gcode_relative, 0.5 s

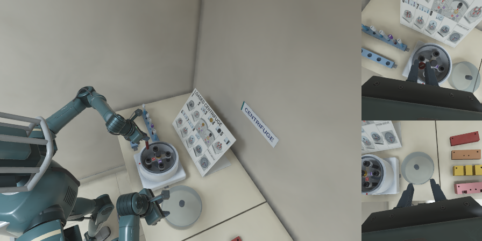R 409 -263 249, 50 0 -87, -1 -100 0, 43. L 494 68 256, 55 5 -83, 8 -100 0, 16. Base. Camera 300 -518 1050, 37 55 -75, 85 -52 3

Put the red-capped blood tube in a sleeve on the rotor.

T2 G91 G1 X-16.4 Y-40.6 Z-9.5 A-0.1 B-0.2 C-5.7 S0.0
